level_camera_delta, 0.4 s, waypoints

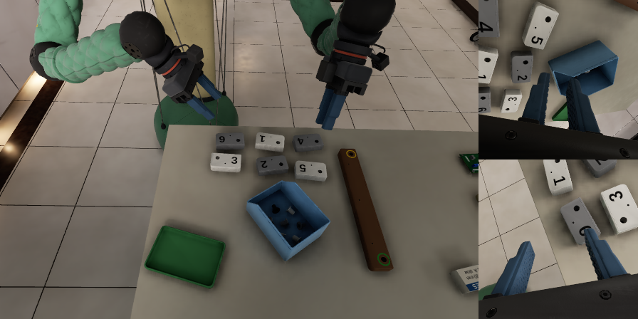R -48 465 511, 63 78 -6, -19 7 -98, 58. L 194 408 407, -17 88 -44, 13 -42 -90, 21. Camera 569, 3 80 60, 100 -4 0

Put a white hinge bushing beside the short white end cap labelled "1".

R564541477494495509500 L468524421529441520500
